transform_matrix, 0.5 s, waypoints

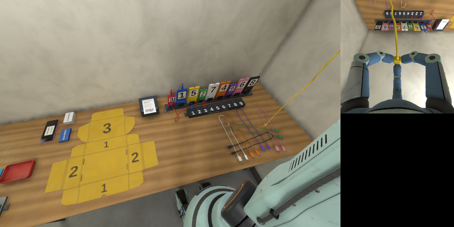R 324 -324 1446, 42 0 -91, 45 86 21, 16, tips 0 -17 132, 13 9 132, -13 7 131. Base. Camera 43 192 1509, 56 -14 -82, -24 -97 0
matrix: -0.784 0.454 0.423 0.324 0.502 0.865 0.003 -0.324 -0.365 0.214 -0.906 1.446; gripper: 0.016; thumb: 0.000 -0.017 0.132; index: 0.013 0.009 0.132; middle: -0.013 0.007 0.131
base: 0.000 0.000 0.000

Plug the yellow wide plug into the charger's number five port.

matrix: -0.784 0.454 0.423 0.324 0.502 0.865 0.003 -0.324 -0.364 0.214 -0.906 1.446; gripper: 0.001; thumb: 0.000 -0.015 0.131; index: 0.011 0.007 0.130; middle: -0.011 0.006 0.129
